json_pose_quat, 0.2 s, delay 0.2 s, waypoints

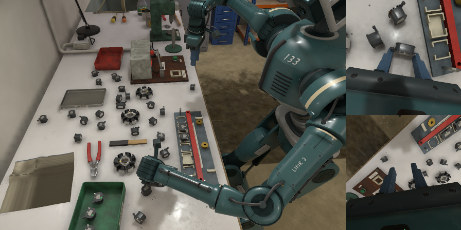R 338 -263 1037, 0 0 -100, 43 90 0, 35. L 494 129 817, -21 -52 -83, -93 38 0, 43. Base. Camera 504 659 1568, -6 -74 -67, -100 8 -1
{"right": {"position": [0.338, -0.263, 1.037], "rotation": [0.001, -0.220, -0.976, 0.001], "gripper": 0.035}, "left": {"position": [0.494, 0.129, 0.817], "rotation": [0.242, 0.533, -0.794, 0.162], "gripper": 0.043}, "base": [0.000, 0.000, 0.000]}

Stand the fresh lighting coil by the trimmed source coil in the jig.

{"right": {"position": [0.338, -0.263, 1.036]}, "left": {"position": [0.485, 0.123, 0.872], "rotation": [0.176, 0.492, -0.832, 0.187], "gripper": 0.034}}
